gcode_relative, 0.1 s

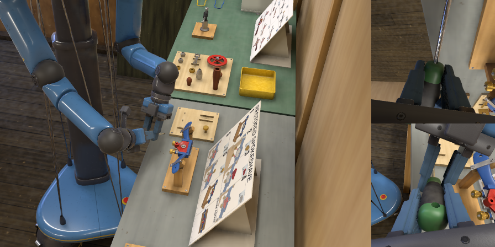R 416 186 136, -62 54 -56, 37 84 41, 34. L 390 209 114, 37 -33 -87, 66 75 0, 27. Base. Camera 1532 4 1157, -73 21 -65, 24 97 4

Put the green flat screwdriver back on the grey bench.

T1 G91 G1 X0.2 Y0.4 Z0.6 A-0.2 B-0.1 C0.0 S45.5
T2 G91 G1 X0.0 Y0.0 Z0.0 A0.0 B0.0 C0.0 S0.4
